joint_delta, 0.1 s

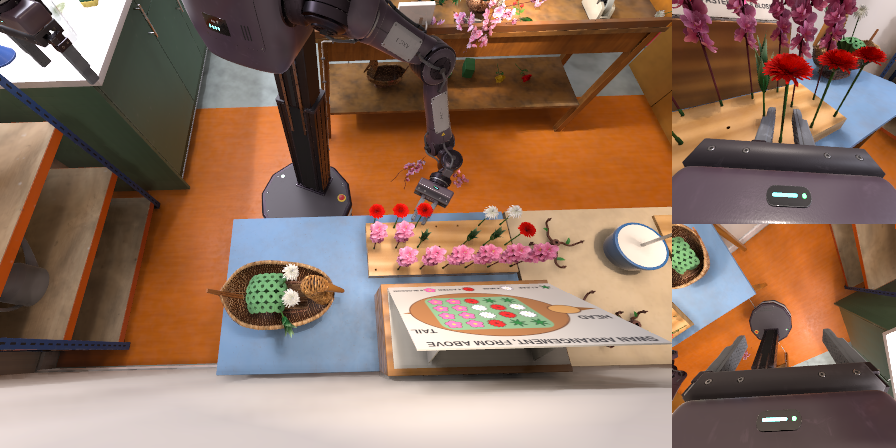R joints -18 146 48 112 -79 54 151, 401 -191 537, 0 -1 -100, 0 -100 1, 110. L joints -41 48 -22 48 63 52 87, 209 572 61, 96 -13 -26, -14 -99 0, 23. Torso joints 921. Base. Camera 659 493 960, -34 -16 -92, -39 92 -2

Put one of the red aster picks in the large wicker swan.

L500500500500500500500477 B500500500
